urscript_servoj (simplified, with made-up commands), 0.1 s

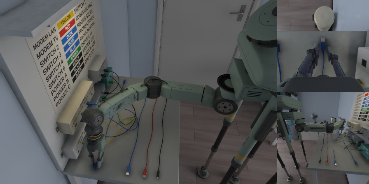R joints 11 89 -81 70 94 -85 -31, 803 313 29, 0 25 -97, 100 -1 0, 24. Torso joints 602. Base. Camera 530 758 894, 12 -74 -67, -99 -16 0
servoj([0.1935, 1.5551, -1.4211, 1.2188, 1.6384, -1.4856, -0.5346])
rq_move(204)
set_torso([0.602])
set_base([0.000, 0.000, 0.0000])

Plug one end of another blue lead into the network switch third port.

servoj([0.1953, 1.5456, -1.4244, 1.2228, 1.6306, -1.4784, -0.5333])
